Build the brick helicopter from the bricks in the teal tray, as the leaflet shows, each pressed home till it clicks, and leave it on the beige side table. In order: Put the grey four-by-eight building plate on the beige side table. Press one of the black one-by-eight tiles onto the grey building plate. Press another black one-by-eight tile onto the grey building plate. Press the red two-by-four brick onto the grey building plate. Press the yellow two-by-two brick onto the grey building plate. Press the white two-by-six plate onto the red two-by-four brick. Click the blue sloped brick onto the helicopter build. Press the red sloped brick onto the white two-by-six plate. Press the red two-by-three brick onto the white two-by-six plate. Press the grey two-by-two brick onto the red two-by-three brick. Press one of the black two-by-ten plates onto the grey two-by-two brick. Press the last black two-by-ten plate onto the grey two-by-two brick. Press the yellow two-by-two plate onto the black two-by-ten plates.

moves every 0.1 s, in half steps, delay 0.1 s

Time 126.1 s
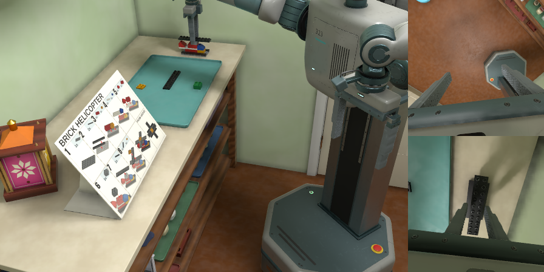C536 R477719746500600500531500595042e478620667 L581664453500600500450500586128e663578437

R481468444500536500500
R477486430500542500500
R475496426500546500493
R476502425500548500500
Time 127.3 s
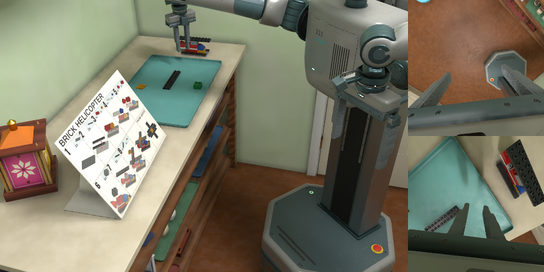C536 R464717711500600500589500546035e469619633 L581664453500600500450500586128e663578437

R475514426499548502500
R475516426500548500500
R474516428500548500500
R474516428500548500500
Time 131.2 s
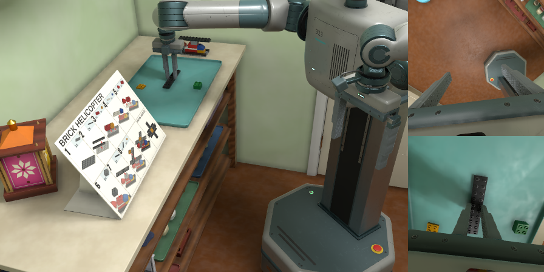C536 R452732678500600500596500474025e468631602 L581664453500600500450500586128e663578437

R525426558
R535438586
R542452606500502500500
R545462617
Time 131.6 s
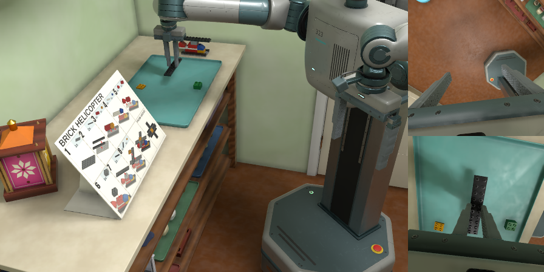C536 R455720686500600500596500473025e468624608 L581664453500600500450500586128e663578437

R547468620500502500500
R549472621500502500500
R549476621
R549478621500502500500
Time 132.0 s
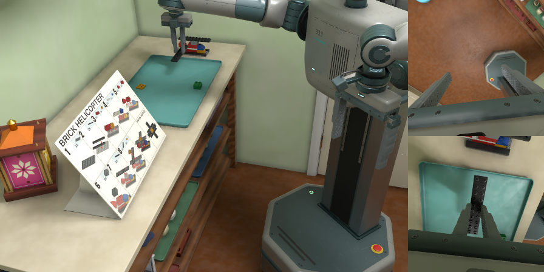C536 R461715703500600500596500472025e468622626 L581664453500600500450500586128e663578437

R549482621502502501500
R549484621502502501500
R548488619
R547492613502502501500
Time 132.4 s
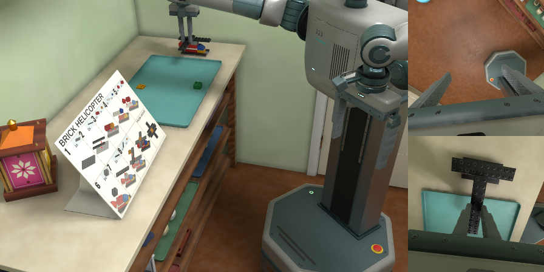C536 R470711726500600500596500471025e470622645 L581664453500600500450500586128e663578437

R540502596
R529518571502502501500
R518522542
R509516521
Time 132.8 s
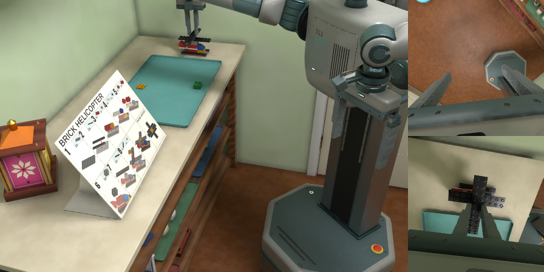C536 R476712744500600500595500470025e475624662 L581664453500600500450500586128e663578437

hold
hold
hold
hold
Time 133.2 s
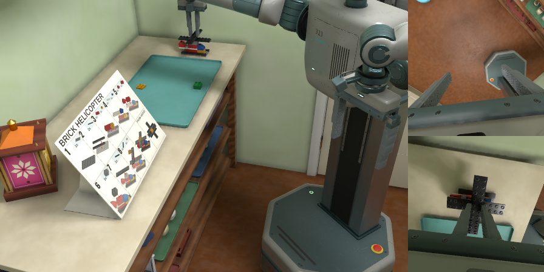C536 R477714746500600500595500469025e476626664 L581664453500600500450500586128e663578437

hold
hold
R504496497
hold
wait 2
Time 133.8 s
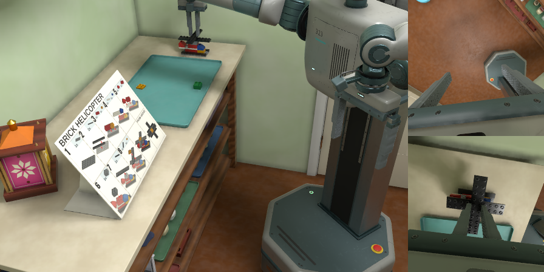C536 R477714746500600500595500469025e476626664 L581664453500600500450500586128e663578437

R503500499
R502500501
R502502501
R502504501
R503506499
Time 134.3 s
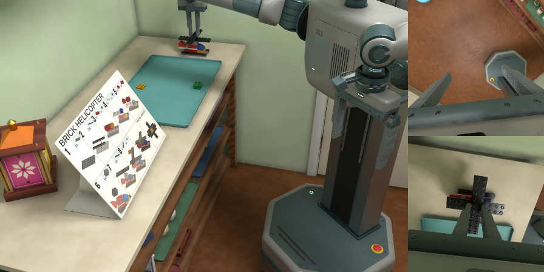C536 R477714746500600500595500469025e476626664 L581664453500600500450500586128e663578437

R503510499
R503520499
R503530499
R503530499
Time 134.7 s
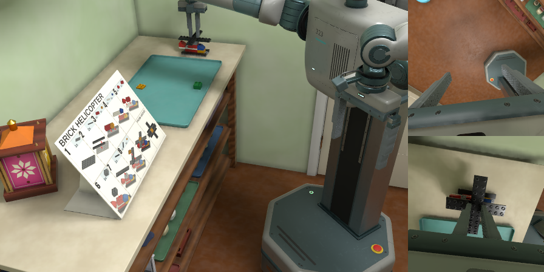C536 R477716746500600501595500469025e476627664 L581664453500600500450500586128e663578437

R503520499
R501510498
R501498498
R501496498
